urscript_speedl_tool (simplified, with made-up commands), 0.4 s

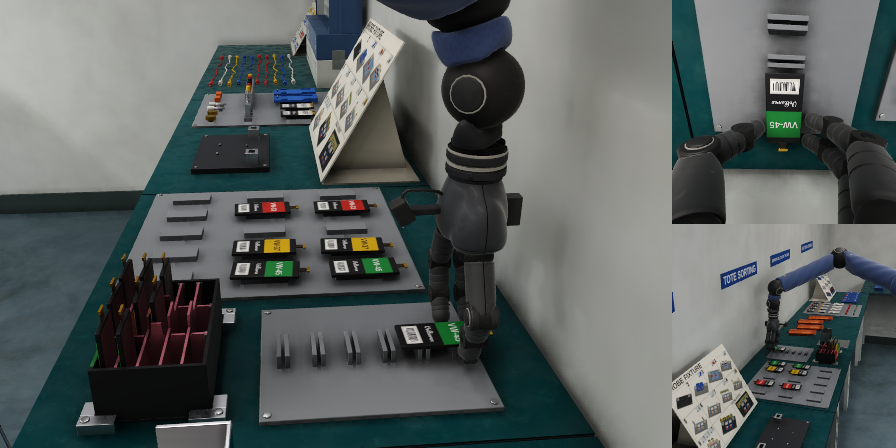R 139 386 628, 0 100 2, -7 -2 100, 50, tips 0 -37 177, 15 36 179, -15 36 178. Camera 416, 0 39 92, 100 0 0

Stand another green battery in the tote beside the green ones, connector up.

speedl(in_tool([-0.049, -0.004, 0.007, 0.00, 0.00, 0.44]), a=5)
rq_move(170)
set_thumb([0.000, 0.000, 0.000])
set_index([0.000, 0.000, 0.000])
set_middle([0.000, 0.000, 0.000])
